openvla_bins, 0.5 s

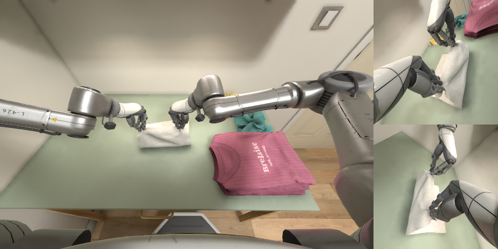R -31 3 587, 1 63 78, -94 -26 22, 0, tips 17 41 135, 25 54 136, 3 53 135, -11 50 131. L -203 10 581, 0 63 78, -69 57 -46, 0, tips 17 -40 135, 27 -54 136, 9 -55 137, -11 -52 132. Base. Head 0 49. Camera 1327, 0 -66 -75

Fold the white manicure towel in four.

125 110 159 123 124 123 0 128 128 128 128 128 128 128 128 128 128 128 128 126 114 156 123 125 122 0 128 128 128 128 128 128 128 128 128 128 128 128 128 128 128 128 128
